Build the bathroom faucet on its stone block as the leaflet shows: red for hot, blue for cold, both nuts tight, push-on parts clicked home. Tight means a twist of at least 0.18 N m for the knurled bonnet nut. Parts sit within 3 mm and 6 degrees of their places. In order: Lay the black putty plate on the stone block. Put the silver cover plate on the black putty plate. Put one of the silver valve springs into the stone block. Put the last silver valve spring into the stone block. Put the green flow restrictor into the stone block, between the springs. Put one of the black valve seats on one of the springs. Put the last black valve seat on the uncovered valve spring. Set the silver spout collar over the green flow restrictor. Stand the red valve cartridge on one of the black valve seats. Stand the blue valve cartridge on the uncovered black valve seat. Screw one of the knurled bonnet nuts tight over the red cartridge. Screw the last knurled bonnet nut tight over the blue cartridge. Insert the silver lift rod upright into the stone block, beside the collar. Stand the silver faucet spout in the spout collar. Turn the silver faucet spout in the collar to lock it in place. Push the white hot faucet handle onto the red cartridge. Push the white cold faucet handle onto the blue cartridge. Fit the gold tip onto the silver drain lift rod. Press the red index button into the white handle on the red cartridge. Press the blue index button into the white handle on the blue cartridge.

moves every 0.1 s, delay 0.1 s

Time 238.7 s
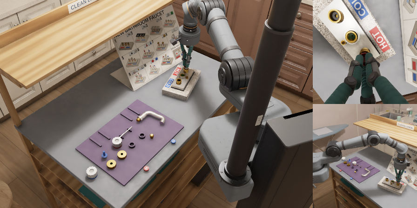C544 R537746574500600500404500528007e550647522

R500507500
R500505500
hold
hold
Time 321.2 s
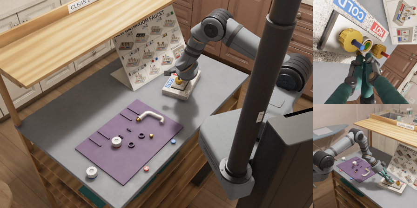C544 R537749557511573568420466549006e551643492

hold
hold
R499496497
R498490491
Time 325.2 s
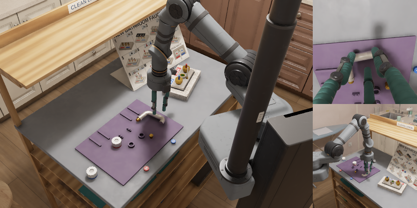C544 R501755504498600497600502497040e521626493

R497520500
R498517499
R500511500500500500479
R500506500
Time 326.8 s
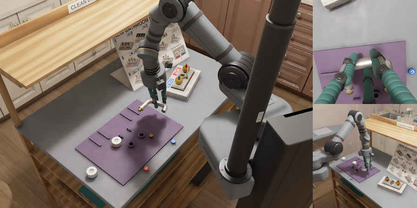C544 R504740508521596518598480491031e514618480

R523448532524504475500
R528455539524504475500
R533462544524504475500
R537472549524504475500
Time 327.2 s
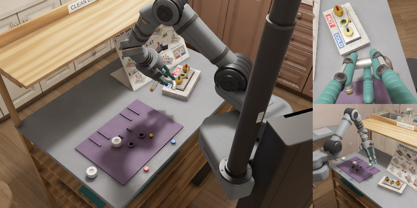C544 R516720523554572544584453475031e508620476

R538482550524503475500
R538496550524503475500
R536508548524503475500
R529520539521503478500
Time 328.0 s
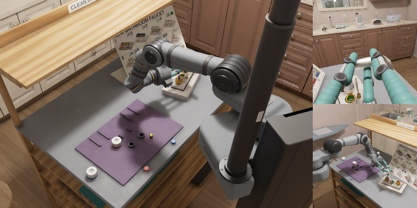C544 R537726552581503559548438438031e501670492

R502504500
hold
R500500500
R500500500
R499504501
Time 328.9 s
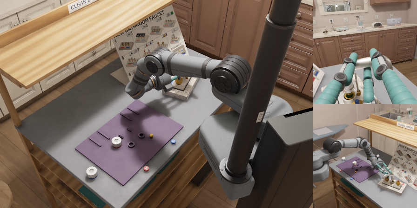C544 R537732552581500559546438436031e503682491

R500506500
hold
hold
hold
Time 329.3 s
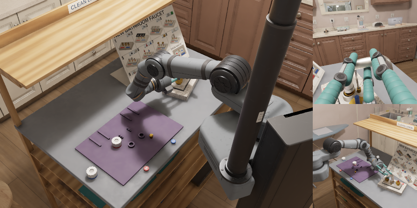C544 R537733553580500560547439437031e503683490

R500503500
R500505500
R500504500
hold
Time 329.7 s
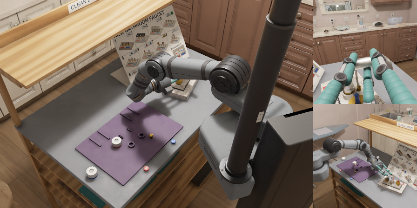C544 R537735553580500559547438437031e503685490

hold
hold
R500500500500500500511
hold
hold
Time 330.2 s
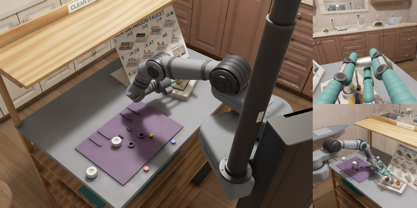C544 R537735553580500560547438437033e503685490

hold
hold
hold
R496500497
R491500493
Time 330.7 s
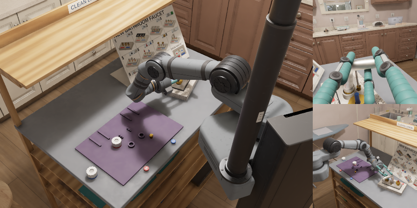C544 R537735553580500560547438437042e503685490

R484500488501500502500
R477499483502501507500
R477496484502501517500
R483492490503503530500
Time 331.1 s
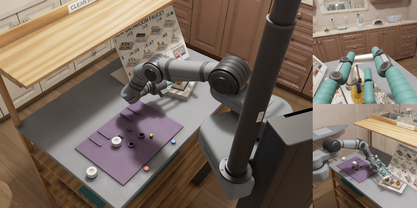C544 R529735547580505559551443436042e497679485

R493488497502506539505
R501487502499509542500
R506488506496512541500e545417520
R508490509493514540500
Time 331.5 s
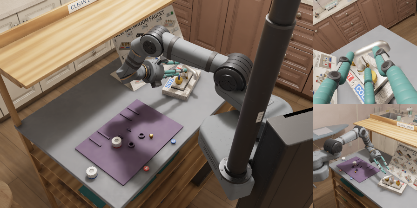C544 R526731546573542555567474431047e501651489

R509492511491516539500
R510493511489518538500
R510494512488520536500
R510494513488522535500
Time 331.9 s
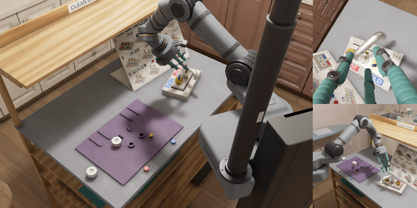C544 R530727549542586530553503415047e534621500

R509494513488523531500
R508494512488522525500
R506496510490518519500
R504499507493513513500
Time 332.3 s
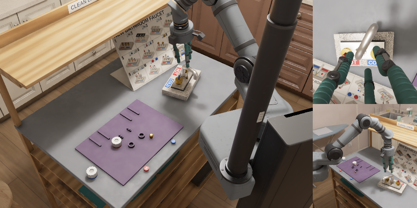C544 R533724554512599508524504403047e550618507

R503501504496507507500
R502501501498503503500
hold
hold
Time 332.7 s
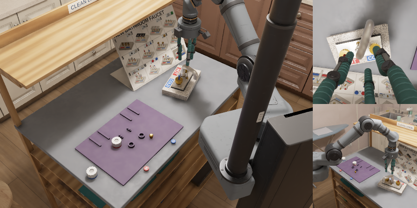C544 R534724555500600499511499401047e557619511

R503507498502500501500
R505516496503500502500
R505524496504500503500
R503527498504501503500
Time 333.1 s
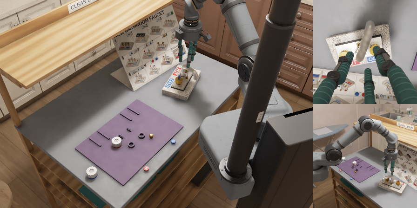C544 R536729554498600502511503401047e558619511

R501523500503501502500
R500515501502500501472
R500508500501500501500
R500503500
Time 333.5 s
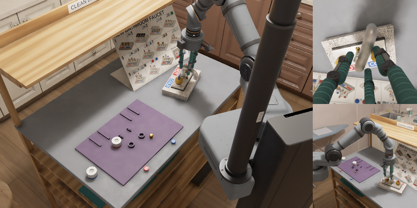C544 R536737554495600506510507401047e558622512

hold
hold
hold
R499500499500504500500
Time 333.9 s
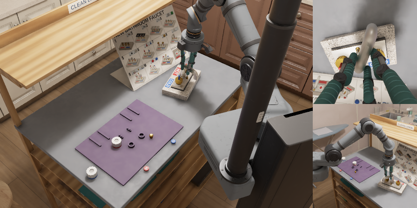C544 R536738554495600507510507401032e558622512

R498500499499510500500
R496500499498517500500
R494500500497522500500
R492500500497528500500
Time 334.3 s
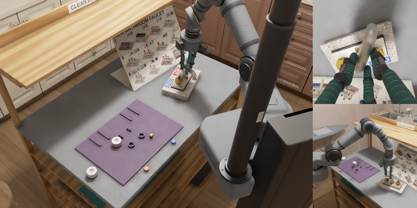C544 R535738554496600506496506400031e557622512

R491500501497532500500
R491500502497534500500
R490500503497535499500
R491500504497535499500
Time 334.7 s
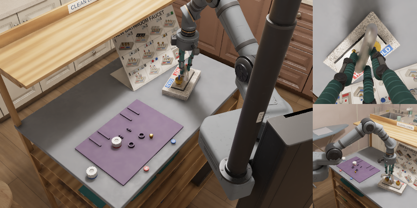C544 R531738555498600502446501416031e552625514

R491500505498535499500
R492501506499535499500
R493501506499535500500
R494500507500535500500
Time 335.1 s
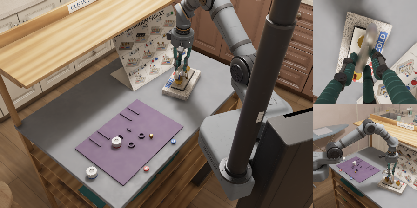C544 R527737556500600500414500448031e548628515

R495500508500535500500
R496501508500535500500
R497501509500534500500
R499500509500534500500
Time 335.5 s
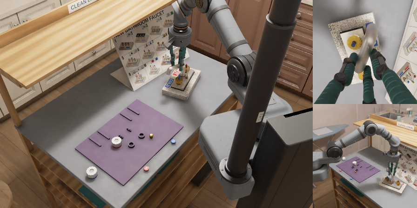C544 R525737560500600500400500499031e546630516

R500500509501535501500
R501500509501535500500
R502501509500533500500
R502501508500530500500
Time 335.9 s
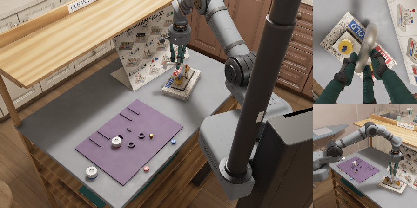C544 R525737564500600500416500554031e545634518

R502500506500525500500
R502500504500518500500
R501500503501512500500
R501500502501506500500
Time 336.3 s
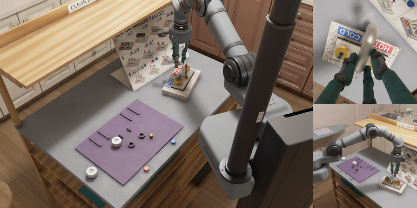C544 R526737566500600500439500579031e546635518

hold
R500501500500500500500
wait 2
R500503500
R501505500
R501507500
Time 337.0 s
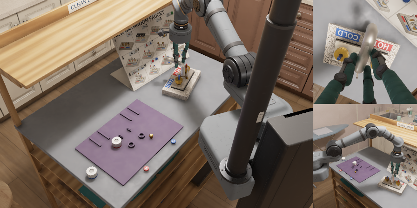C544 R526738567500600500441500581031e545636518

R502509500
R502511499
R503513499
R503514499
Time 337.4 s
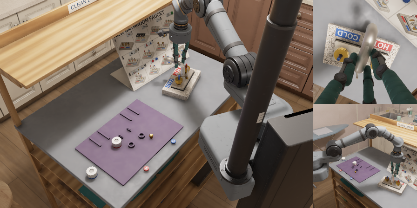C544 R526738567500600501441499581031e545636518

hold
hold
R502510499
R500506500
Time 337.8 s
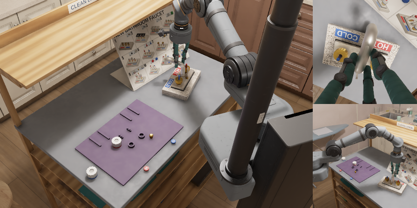C544 R526738567499600501441498581031e546636518

R500503500
R500501500
R500499500
R500498500
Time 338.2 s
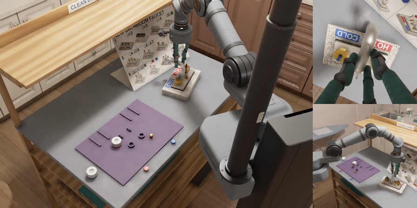C544 R526738567499600501441499581031e546635518

hold
hold
R500498500499500499512
hold
hold
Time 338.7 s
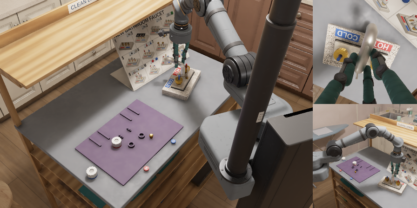C544 R526738567500600501441499581033e545635518

hold
hold
hold
R500496499
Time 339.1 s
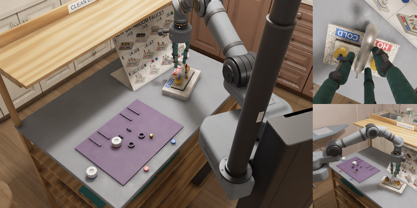C544 R526737567500600500441500581043e545636518

R500488499
R498479495
R493472488
R483475474
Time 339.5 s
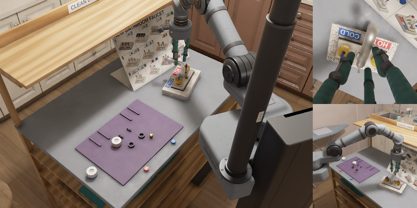C544 R526731565500600500441500581043e546632517

R472487459
R466497448500500500508
R465502446
R466504446
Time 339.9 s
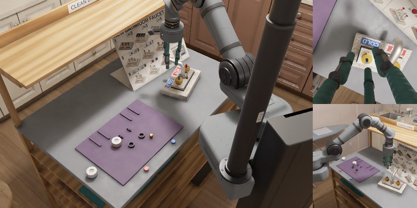C544 R513726547499600501441499581045e539620506

R466505447e477489474
R466506447
R467508447
R465509446
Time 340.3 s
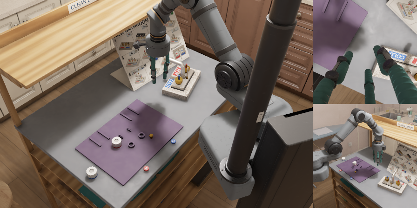C544 R499728524499600501441499581051e529614493

R465509446
R466510447
R467511448
R466513448
